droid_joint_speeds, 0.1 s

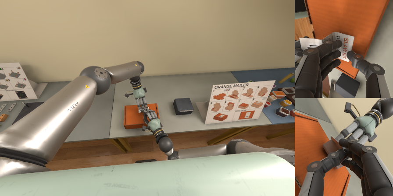R joints 20 34 -97 104 67 -10 56, 463 -21 137, 91 40 -6, 25 -45 86, 0, tips 0 -6 143, 23 0 145, 0 6 147, -23 -1 143. L joints 82 -10 -133 36 -66 58 -36, 526 -10 102, -48 -21 -85, 87 1 -50, 11, tips 0 15 145, 23 -13 147, 0 -13 147, -23 -13 146. Torso joints 926. Base. Head -5 54. Camera 128 -7 762, 58 -5 -81, -8 -100 0

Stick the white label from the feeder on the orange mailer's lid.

[-0.03, 0.12, 0.05, 0.33, -0.21, -0.48, 0.07, 1.00, 0.000, 0.000, 0.000, 0.000, 0.000, 0.000, 0.000, 0.000, 0.000, 0.000, 0.000, 0.000, 0.19, 0.21, 0.61, 0.67, -0.28, -1.09, 0.15, 0.87, 0.000, -0.015, -0.001, 0.000, 0.000, 0.000, 0.000, 0.013, 0.003, 0.000, 0.000, 0.000, 0.001, 0.000, 0.000, 0.00, 0.00, 0.00]
